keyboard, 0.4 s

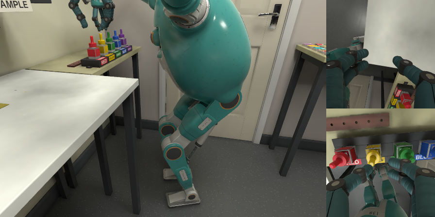R -309 93 1059, 0 100 1, 24 -1 97, 27, tips 0 -23 146, 12 21 147, -12 21 146. L -200 41 620, 0 100 0, -100 0 8, 42, tips 0 30 146, 12 -29 147, -12 -29 146. Base. Camera 1056, 0 46 89, 100 -1 0

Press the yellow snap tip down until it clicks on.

R> d2 f12 w5
